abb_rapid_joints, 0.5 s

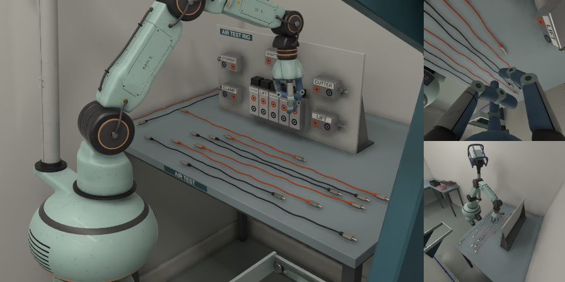R joints 13 25 81 -5 68 60, 508 -147 176, -7 -11 -99, 33 -94 8, 27, tips 0 29 102, 15 9 147, -15 9 147. Torso joints 249. Base. Camera -644 -1115 778, 59 68 -43, 74 -67 -4
MoveAbsJ [12.9,24.7,80.9,-5.4,67.9,60.1], vmax, fine, tool0;
g_MoveTo 26.5;
Set_thumb [0.0,28.7,102.4];
Set_index [15.1,8.9,146.6];
Set_middle [-15.1,8.9,146.5];
Set_torso [249.4];
Set_base [0.0,0.0,0.0];

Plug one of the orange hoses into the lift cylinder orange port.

MoveAbsJ [15.9,27.6,84.5,-0.3,59.3,75.6], vmax, fine, tool0;
g_MoveTo 25.7;
Set_thumb [0.0,28.6,102.4];
Set_index [14.8,8.8,146.4];
Set_middle [-14.8,8.8,146.4];
Set_base [-0.2,-0.2,0.0];
